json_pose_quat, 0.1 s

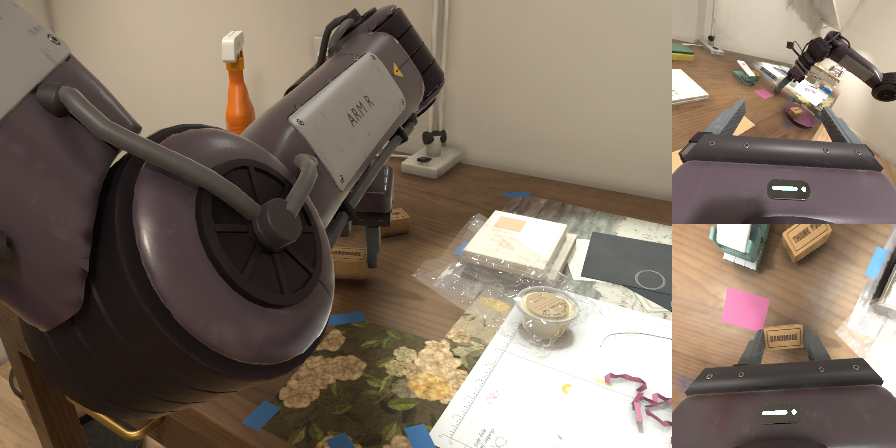R 556 -203 786, 30 13 -94, 41 -91 0, 53. L 380 111 885, 52 -85 -7, -78 -51 36, 110. Camera 93 -513 1107, 73 51 -45, 56 -83 -3
{"right": {"position": [0.556, -0.203, 0.786], "rotation": [0.035, -0.964, -0.207, -0.163], "gripper": 0.053}, "left": {"position": [0.380, 0.111, 0.885], "rotation": [0.438, 0.694, -0.233, 0.522], "gripper": 0.110}}

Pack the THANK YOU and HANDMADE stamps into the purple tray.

{"right": {"position": [0.552, -0.201, 0.821], "rotation": [0.028, -0.970, -0.175, -0.165], "gripper": 0.043}, "left": {"rotation": [0.438, 0.693, -0.234, 0.523]}}
